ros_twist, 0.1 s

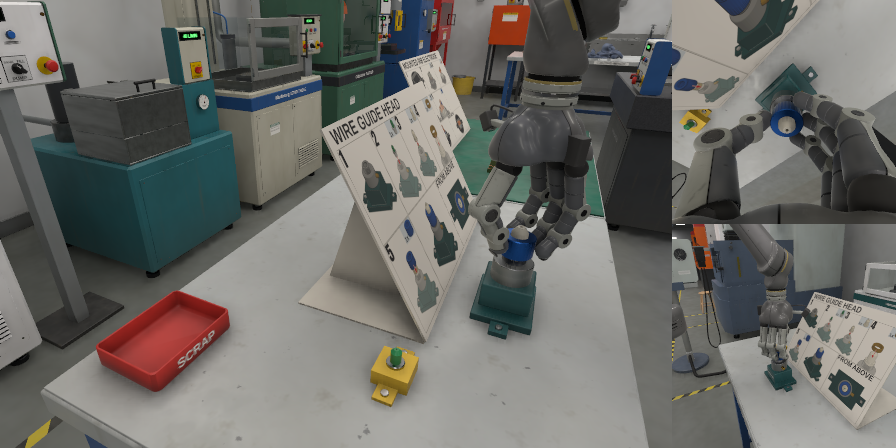R 261 -336 966, 0 0 -100, -100 6 0, 38, tips 0 -28 175, 30 20 176, 0 33 179, -30 20 176. Base. Camera 671 30 1236, -33 -83 -46, -93 37 0

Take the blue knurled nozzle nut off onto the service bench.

twist: {linear: {x: -0.008, y: 0.005, z: -0.009}, angular: {x: 0.00, y: 0.00, z: 2.07}}
gripper: {position: 0.023}
thumb: {thumb_x: 0.000, thumb_y: 0.000, thumb_z: 0.000}
index: {index_x: 0.000, index_y: 0.000, index_z: 0.000}
middle: {middle_x: 0.000, middle_y: 0.000, middle_z: 0.000}
ring: {ring_x: 0.000, ring_y: 0.000, ring_z: 0.000}
cmd_vel: {linear: {x: 0.000, y: 0.000}, angular: {z: 0.00}}
